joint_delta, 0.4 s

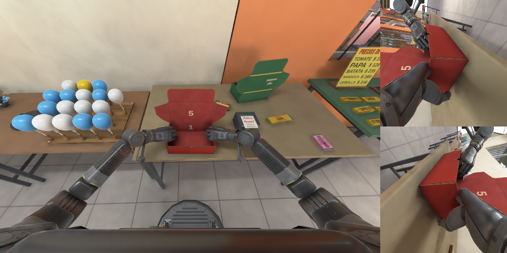R joints 20 36 -35 100 63 -44 -77, 487 -134 32, 62 6 -78, 0 100 7, 25, tips 14 28 124, 21 67 125, 4 69 125, -12 70 121, -28 72 109. L joints 19 33 -33 100 59 -45 -78, 486 125 34, 64 -6 -77, 0 100 -7, 30, tips 15 -24 125, 21 -69 125, 4 -69 125, -13 -70 121, -27 -72 109. Torso joints 325. Base. Head 0 50. Camera 74 0 633, 63 0 -78, 0 -100 0

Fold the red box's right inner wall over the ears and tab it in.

R496501499500483508496499t500500500i500499500m500499499r500500500l500500500 L494500498495494509491499t500500500i500501500m500500500r500500500l500499500 B500500500 E500499
